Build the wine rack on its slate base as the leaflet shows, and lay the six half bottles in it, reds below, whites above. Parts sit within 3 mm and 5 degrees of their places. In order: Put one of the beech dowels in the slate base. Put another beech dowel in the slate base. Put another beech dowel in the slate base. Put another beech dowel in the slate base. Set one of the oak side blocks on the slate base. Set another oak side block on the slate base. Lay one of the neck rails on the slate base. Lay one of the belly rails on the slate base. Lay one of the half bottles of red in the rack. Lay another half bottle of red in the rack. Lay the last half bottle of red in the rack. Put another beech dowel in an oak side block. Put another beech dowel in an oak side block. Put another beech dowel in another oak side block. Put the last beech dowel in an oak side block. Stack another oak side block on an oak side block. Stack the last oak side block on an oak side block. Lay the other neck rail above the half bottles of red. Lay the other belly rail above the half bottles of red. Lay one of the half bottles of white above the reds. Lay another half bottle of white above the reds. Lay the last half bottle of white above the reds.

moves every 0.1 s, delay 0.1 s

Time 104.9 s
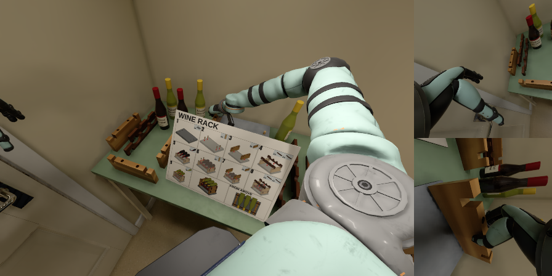C548 R515627404522582553406504533017t513523604i520553605m505553605e571543337 L401557305500600500552500415081t513510603i518411604m503410605e375524221 E468546

R500503498
R500501499
hold
Rt501518494i498491498
hold
hold
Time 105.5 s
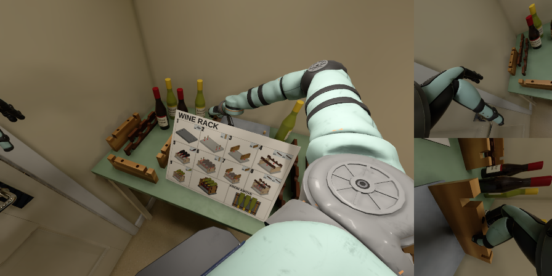C548 R515629404522582553406504533017t513523604i520553605m505553605e571544338 L401557305500600500552500415081t513510603i518411604m503410605e375524221 E468546

R500499499t500509498i500495499m500496499
Rt501500500i501500500m500499500
Rt500499500i500501500m500501500
Rt500499500i500502500m500502500
R501498499t500498500i500502500m500503500
R501496498t500498500i500503500m500503500
R500488496t500493500i500508500m500508500
R498478494t500495500
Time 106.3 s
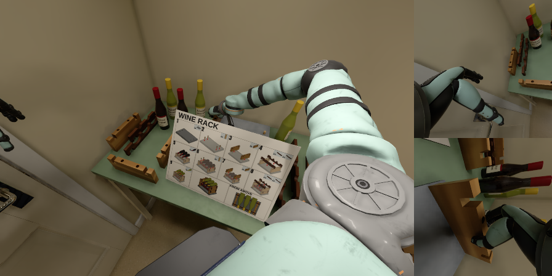C548 R515628404522582553406504533023t513520604i520556606m505556605e571544337 L401558305500600500552500415081t513510603i518411604m503410605e375524221 E468546

R493469493499503503500m500506500
R489463493498506506500
R484466494497509509500
R481470496496512511500
R478473497495513512500
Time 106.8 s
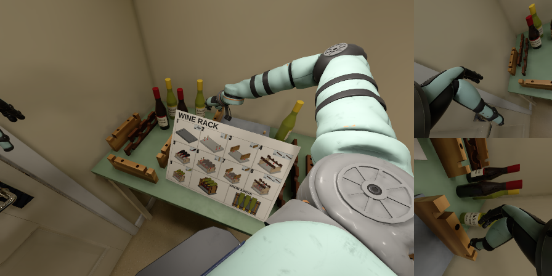C548 R510613401519585549409497541035t513516604i520563606m505564605e573535336 L401557305500600500552500415081t513510603i518411604m503410605e375524221 E468546

R476474497495513513500
R475474496495513512500
R474474494494512512500
R471476492493512512500
R469478490492513512500
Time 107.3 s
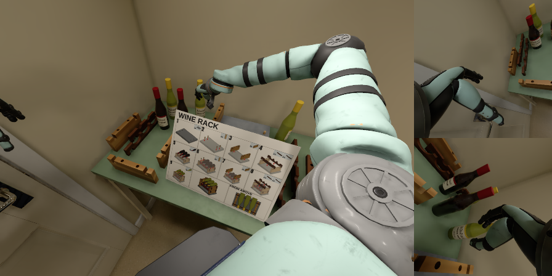C548 R496599399509593536424483563036t513515604i520563606m505564605e569531336 L401558305500600500552500415081t513510603i518411604m503410605e375524221 E468546

R467480488492513511500
R466482485492512511500
R464486481491512511500
R464490478491512510500e473496504
R464494474491513509500
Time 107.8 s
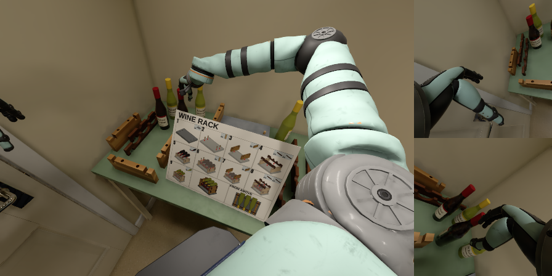C548 R477590391495598519446481582036t513515604i520563606m505564605e559529338 L401558305500600500552500415081t513510603i518411604m503410605e375524221 E468546

R464499470491514508500
R464504466491514507500
R465509463491514507500
R468514461493515506500
R470518460494515505500
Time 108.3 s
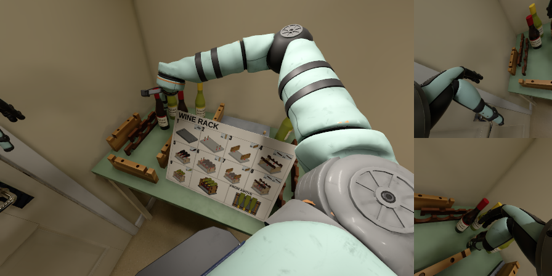C548 R457592374483598505472491596036t513515604i520563606m505564605e543529340 L401558305500600500552500415081t513510603i518411604m503410605e376524221 E468546

R472521460495515505500
R474523460496515504500
R476525460497516503500
R476527461498516503500
R477527462499515503500e453513481
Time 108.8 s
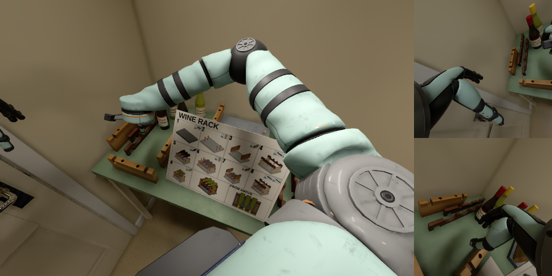C548 R441604353476597502503498600036t513515604i520563606m505564605e521535337 L401558305500600500552500415081t513510603i518411604m503410605e376524221 E468546

R479526464499514503500e456511478
R483523469500513503500e463511478
R487519475500511502500e469510479
R490515481500508502500
R493510487501506502500
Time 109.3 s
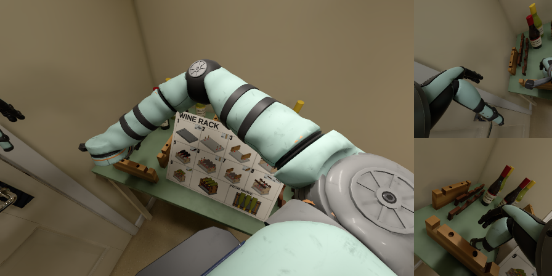C548 R430619335472596508528500596036t513515604i520563606m505564605e499542326 L401558305500600500552500415081t513510603i518411604m503410605e376524221 E468546

R498504493
hold
hold
hold
hold
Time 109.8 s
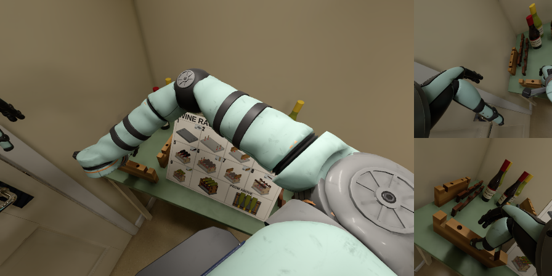C548 R428621332471595510533500594036t513515604i520563606m505564605e495544323 L401557305500600500552500415081t513510603i518411604m503410605e376524221 E468546

hold
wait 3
R503499501
hold
hold
R500509501
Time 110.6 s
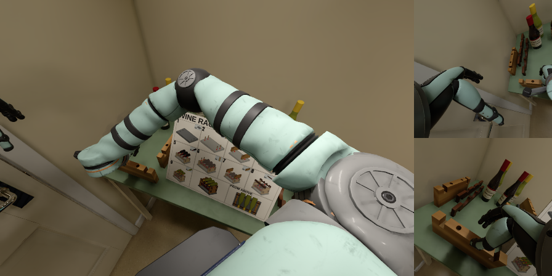C548 R428622332471595510533500594036t513515604i520563606m505564605e495544323 L401557305500600500552500415081t513510603i518411604m503410605e376524221 E468546

R499519502499501499500
R499522501
R499520500
R500514500
R501510500
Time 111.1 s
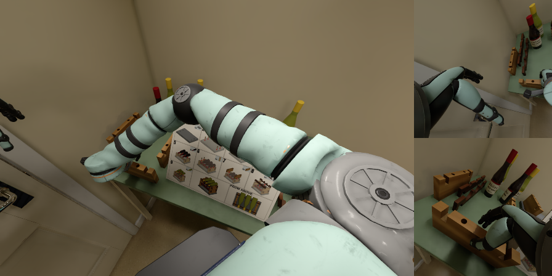C548 R427632333473596509534501594036t513515604i520563606m505564605e493551321 L401557305500600500552500415081t513510603i518411604m503410605e376524221 E468546

R501505500
hold
hold
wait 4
Rt500506500i500493500m500495500
hold
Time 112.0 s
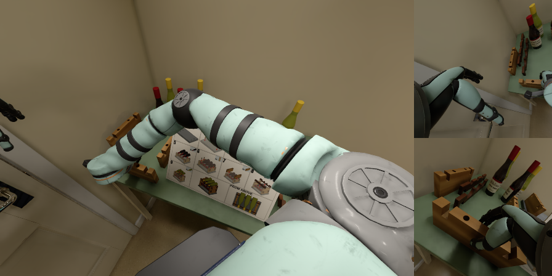C548 R427634333472596509534501594035t513515604i520563606m505564605e493554320 L401557305500600500552500415081t513510603i518411604m503410605e376524221 E468546

Ri500493499m500495500
Rt500504500i500492499m500495500
Rt500504500m500495500
Rt500504500i500495500m500494500
Rt500499500i500501500m500494500
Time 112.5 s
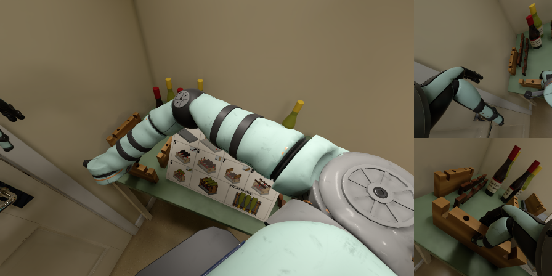C548 R427634333472596509534501594020t513522605i520553606m505555606e493554320 L401557305500600500552500415081t513510603i518411604m503410605e376524221 E468546

Rm500494500
Rt500506499i499496499m500498499
Rt501515496i499492498m500496497
Rt501521494i499490497m500494496
Rm500492496
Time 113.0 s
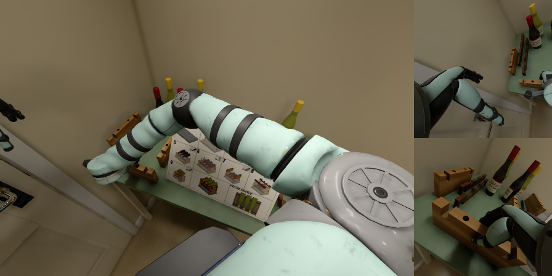C548 R427634333472596509534501594018t513522605i520552605m505553605e493554320 L401557305500600500552500415081t513510603i518411604m503410605e376524221 E468546

R502492500i498490497
R504480501500501500500
R510468504500503501500t502519494
R519459508500505501500t503519494
R527454512500507501500e521468516
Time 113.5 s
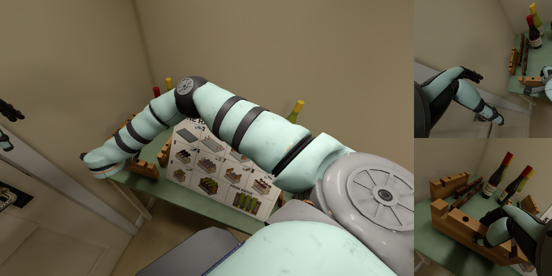C548 R430625334472595510537501593017t512523604i520552606m506553605e495548322 L401557305500600500552500415081t513510603i518411604m503410605e376524221 E468546

R529452513499508501500
R530452513499509501500
R530452513499509501500
R530453513499509501500
R531453514499509500500
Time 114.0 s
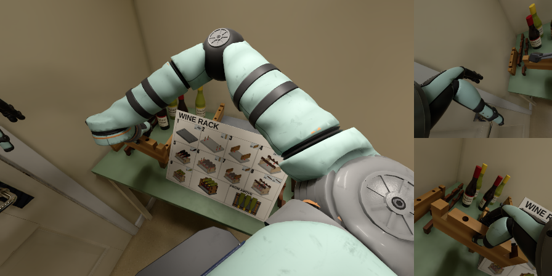C548 R445600341471595513551504586017t513523604i520552606m506553605e509529330 L401558305500600500552500415081t513510603i518411604m503410605e376524221 E468546

R532454514499510500500
R533455514499510501500
R535457514499510501500
R536458515499511501500e534480499
R538460516499511501500
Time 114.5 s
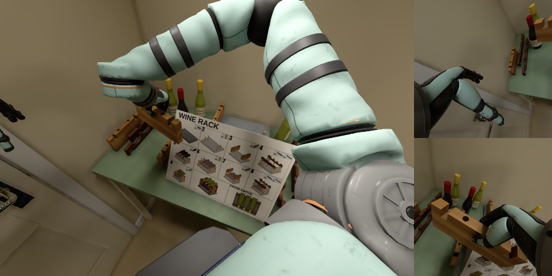C548 R462577349472594517565506576017t513523604i520552606m506553605e527512331 L401558305500600500552500415081t513510603i518411604m503410605e376524221 E468546

R540463516498512500500
R543466516498513500500
R546470516498513501500
R549478517499514500500
R551485517499515500500
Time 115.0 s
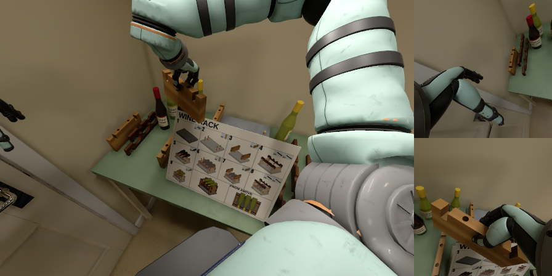C548 R485560358474594520580510559017t513523604i520552606m506553605e548504329 L401558305500600500552500415081t513510603i518411604m503410605e376524221 E468546

R552494516498515500500
R553503516498515500500
R552511515499515499500
R550517513499515498500
R548522511499515498500t504518495m499492497
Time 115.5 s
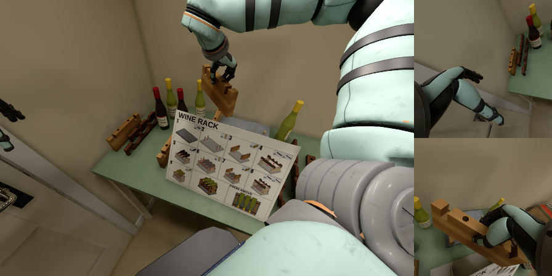C548 R512562368479595523593512534017t513523604i520552606m506553605e567505326 L401558305500600500552500415081t513510603i518411604m503410605e375524221 E468546

R546526510499514498500
R544529509500513498500
R542531508500513498500
R541533507500513498500
R539534507500512498500
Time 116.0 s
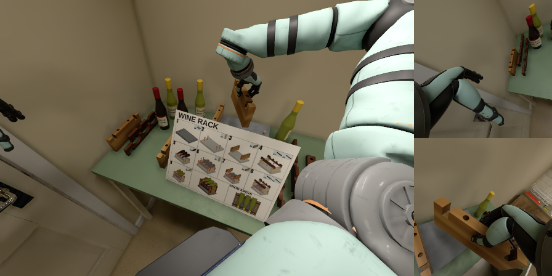C548 R537578374489596526599509509017t514523605i520552606m505552605e579514325 L401558305500600500552500415081t513510603i518411604m503410605e375524221 E468546

R538535506500512497500t501519494m499493497
R537536505501512497500
R536536505501512498500
R536537505501512498500
R534536505501511497500
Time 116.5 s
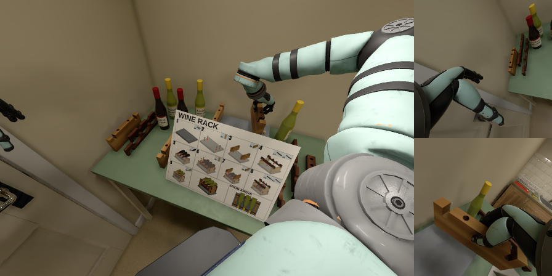C548 R558600378499596527599505486017t514523605i520552606m505552605e585523326 L401558305500600500552500415081t513510603i518411604m503410605e375524221 E468546

R532534505501510497500
R528531504501509498500
R524526502501508499500
R517519501501506499500
R509513500501503499500
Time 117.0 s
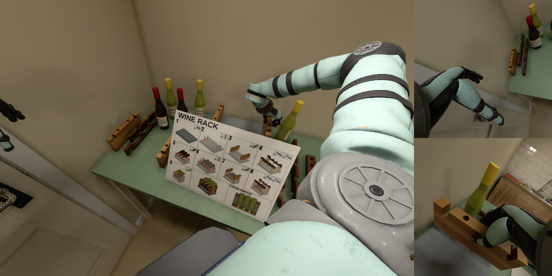C548 R574619381508596527595501468017t514523605i520552606m505552605e584532329 L401558305500600500552500415081t513510603i518411604m503410605e375524221 E468546

R504507499
R501501499500501500500
hold
hold
hold
hold
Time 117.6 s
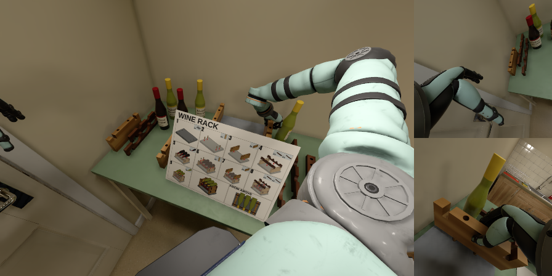C548 R576622381509596527594501466017t514523605i520552606m505552605e583535330 L401558305500600500552500415081t513510603i518411604m503410605e375524221 E468546

hold
hold
Rt501518494i499489496
hold
hold
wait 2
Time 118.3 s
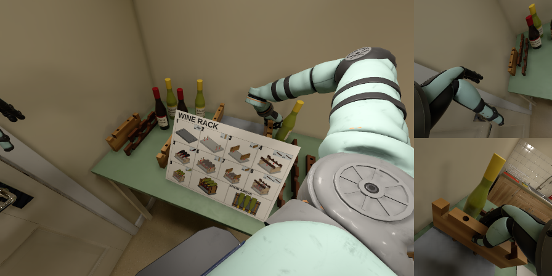C548 R576622381509596527594501466017t513523605i520552605m505552605e583535330 L401558305500600500552500415081t513510603i518411604m503410605e375524221 E468546

R498497497
hold
hold
hold
R500498499501500500500
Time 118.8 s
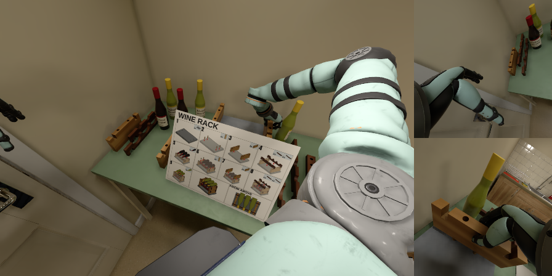C548 R576622381509596527594501466017t513523605i520552605m505552605e583535330 L401558305500600500552500415081t513510603i518411604m503410605e375524221 E468546

R499499500502500500500
R499501500502500500500
R499502499
R499503499501500500500
R499502498
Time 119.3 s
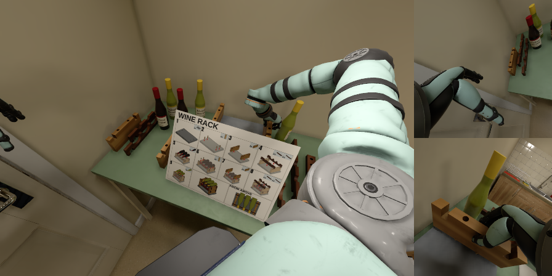C548 R575623382509595529594501466017t513523605i520552605m505552605e583536331 L401558305500600500552500415081t513510603i518411604m503410605e375524221 E468546

R500502498
R500503498
R500497498
Rm500494498
hold
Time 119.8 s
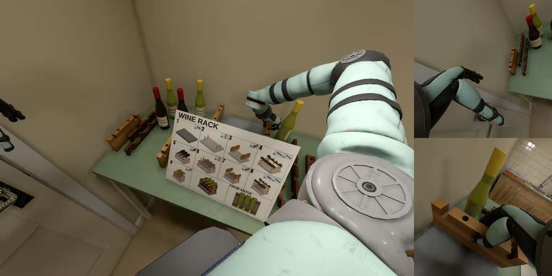C548 R575624382509595530594502466017t513523605i520552605m505552605e583536331 L401558306500600500552500415081t513510603i518411604m503410605e375524221 E468546

hold
hold
hold
R500495499501501500500
R500493499501502501500
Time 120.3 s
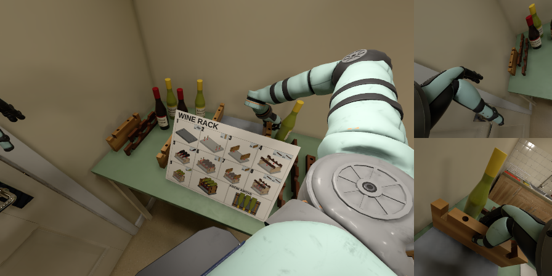C548 R575624382509595530594502466017t513523605i520552605m505553605e583536331 L401558305500600500552500415081t513510603i518411604m503410605e375524221 E468546

hold
hold
hold
hold
hold
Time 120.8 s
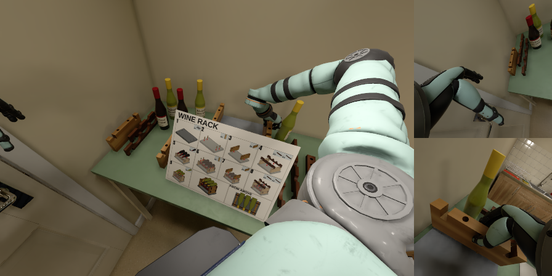C548 R575623382509595530593503464017t512523605i520552605m505553606e583536330 L401557305500600500552500415081t513510603i518411604m503410605e375524221 E468546

hold
hold
hold
R500498499499502500500
R500499499
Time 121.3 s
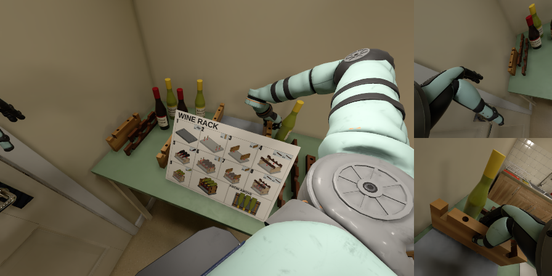C548 R575623382509595530593503464017t512523605i520552605m505553606e583536330 L401558305500600500552500415081t513510603i518411604m503410605e375524221 E468546

R500500499
R500501499t503519494m500493497
R500502498
R500502498
R500502498
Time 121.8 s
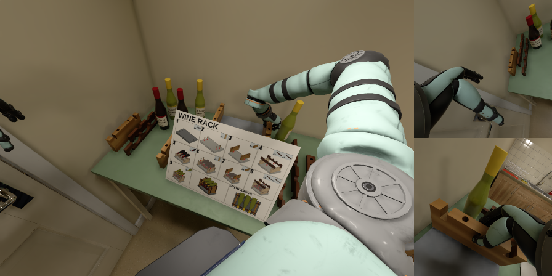C548 R576625382509595529593502463017t512523605i520552605m505553606e582537331 L401558305500600500552500415081t513510603i518411604m503410605e375524221 E468546

R499502498
R499502498
R500502499
R500503499
hold
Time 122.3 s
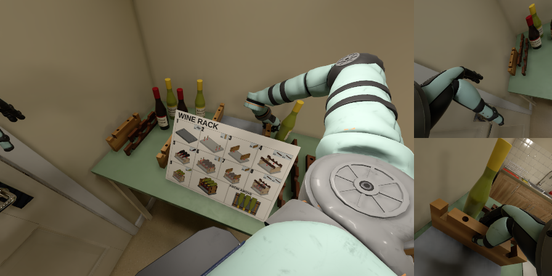C548 R576628382509595529593502463017t513523605i520552605m506553606e582538332 L401558305500600500552500415081t513510603i518411604m503410605e375524221 E468546

R499498498
Rt504519494
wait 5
R500499499t502511497i499494498m500496498
Rt500501500i500499500m500499500
Rt500499500i500501500m500501500
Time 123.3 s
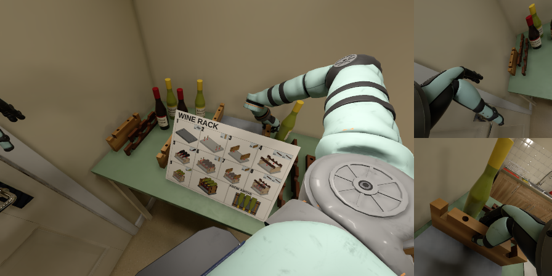C548 R576628382509595529593502463018t513523605i521552605m506553605e581539332 L401558305500600500552500415081t513510603i518411604m503410605e375524221 E468546

R500498499t500498500i500501500m500502500
R500497499t500498500i500502500m500502500
R500496499t500498500i500503500m500503500
R500489498t500494500i500508500m500507500
R500481495t500497500i499507500
R500473490499500501500
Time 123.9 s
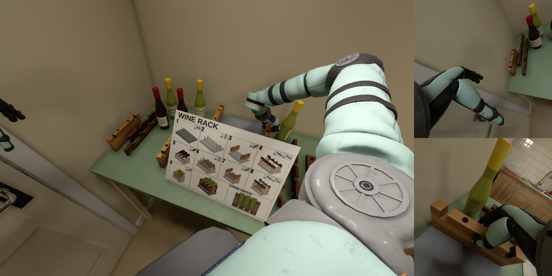C548 R576626382509595529593502463026t513519605i521557606m506558606e582538332 L401558305500600500552500415081t513510603i518411604m503410605e375524221 E468546

R503468484498500502500
R509474471497499505500
R514485460495499508500
R517497456491499506500
R518508457488499502500
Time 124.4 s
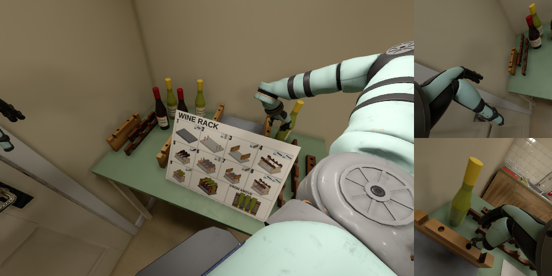C548 R579614370502597525593508464033t513517605i520562606m506562606e595530320 L401558305500600500552500415081t513510603i518411604m503410605e375524221 E468546

R521517462487499500500
R523522468489499499500
R525523471492499499500
R525522474494499499500
R522519478496499500500
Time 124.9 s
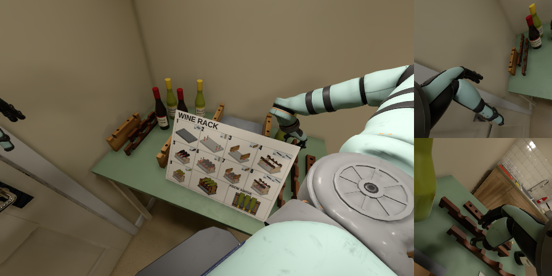C548 R591624350500600506594502465033t513517605i520562606m506562606e602531313 L401558306500600500552500415081t513510603i518411604m503410605e375524221 E468546

R518515482497500501500
R514510486498500501500
R510507490498499500500
R504503494
hold
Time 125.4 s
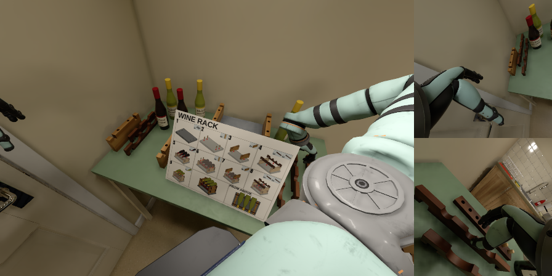C548 R600633342500600500594500466033t513517605i520562606m506562606e604532311 L401557306500600500552500415081t513510603i518411604m503410605e375524222 E468546

hold
R500498499
hold
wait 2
R500509499501501500500
R500520499
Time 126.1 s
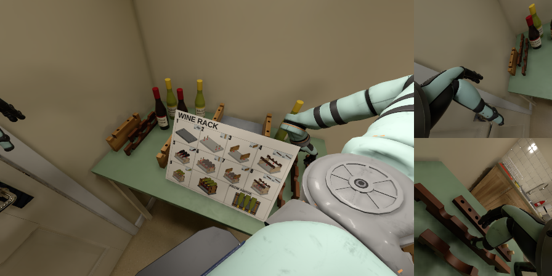C548 R600634342500600500594500466033t513517605i520562606m506562606e604532311 L401557306500600500552500415081t513510603i518411604m503410605e375524221 E468546

R501523499
R500521499
R500515499e495513509
R500510499
R500504498
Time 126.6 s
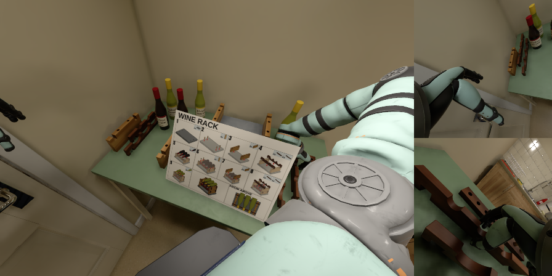C548 R600646342500600500594500465033t513517605i520562606m506562606e600539318 L401558306500600500552500415081t513510603i518411604m503410605e375524221 E468546

R500500498
hold
hold
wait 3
Rt500507500i500494500m500494500
hold
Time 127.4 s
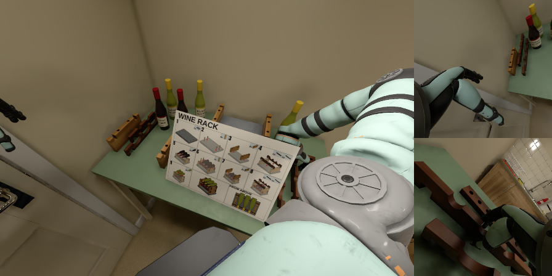C548 R600647342500600500594500465032t513517605i520561606m506562606e599540319 L401558306500600500552500415081t513510603i518411604m503410605e375524221 E468546

Rt500507500i500494500m500494500
Rt500506500i500493500m500494500
Rt500505500i500494500m500494500
Rt500505500i500493500m500494500
Rt500505499i500493499m500494499
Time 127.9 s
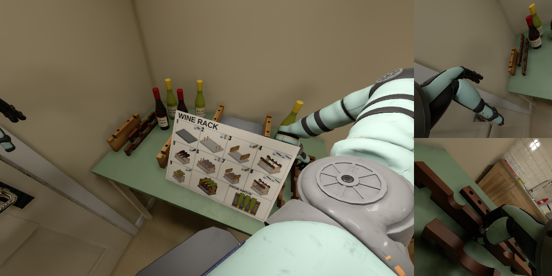C548 R600647342500600500594500465013t513526605i520552606m506552606e600540319 L401558306500600500552500415081t513510603i518411604m503410605e375524221 E468546

Rt500502499i500497499m500498499
Rt500508497i499496498m499496498
Rt501515495i498494497m499494497
Rt502519494i498492497m499493497
Rt502517494
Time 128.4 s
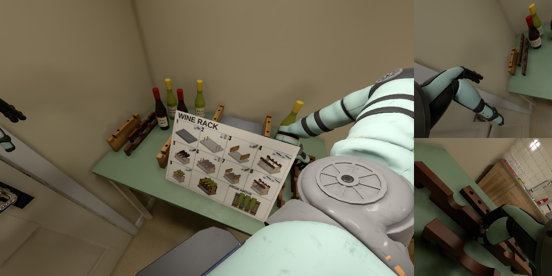C548 R600647342500600500594500465010t513528604i520549605m505550605e599540319 L401558306500600500552500415081t513510603i518411604m503410605e375524221 E468546

R499491499500501500500m499492496
R498480501500502500500i499491497
R494468505501506500500
R488457511502513499500
R484453515502517499500
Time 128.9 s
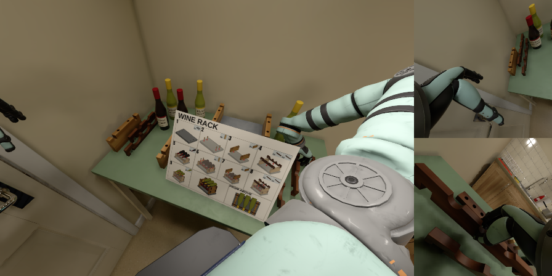C548 R598637344500600502591501459009t513528604i520550605m505550605e601536315 L401558306500600500552500415081t513510603i518411604m503410605e375524221 E468546

R482454517502518499500
R482457518502519499500
R481462519502520499500
R479469519502520498500
R477474519502519498500
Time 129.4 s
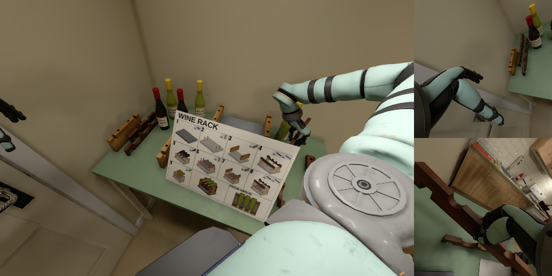C548 R589614354503600505571501429009t513528604i520550605m505550605e601531314 L401558306500600500552500415081t513510603i518411604m503410605e375524221 E468546

R474480518501519498500
R472485517501519498500
R470489516502519498500e476501521
R468493515502519498500
R466497514501518499500
